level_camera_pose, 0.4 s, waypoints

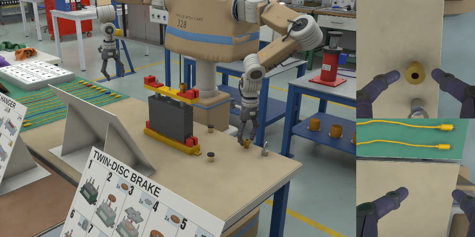R -329 564 1788, 0 100 0, 71 0 70, 64, tips 0 -19 146, 0 62 147. L 263 675 1318, 0 100 0, 70 0 71, 45, tips 0 31 146, 0 -31 146. Base. Camera 1510, 0 40 91, 100 1 0
R418641697500600500571500570064t500500500i500500500 L566669580500600500570500571045t500500500i500500500 B500500500

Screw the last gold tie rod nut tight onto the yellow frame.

Rt500500499 L565669580500600500570500571040t500496500i500504500
